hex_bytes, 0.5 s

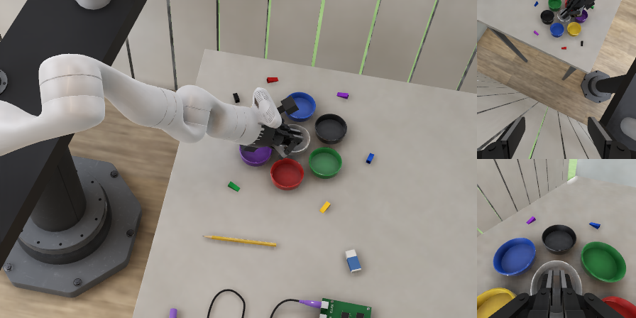R 135 1441 877, 67 69 28, 38 0 -92, 9. L 79 1198 1298, 4 96 -27, -97 -3 -25, 85. Camera 1472, 1 87 49, 100 -2 0

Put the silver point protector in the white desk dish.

8037FE7FA800800800C47800800800800800800000
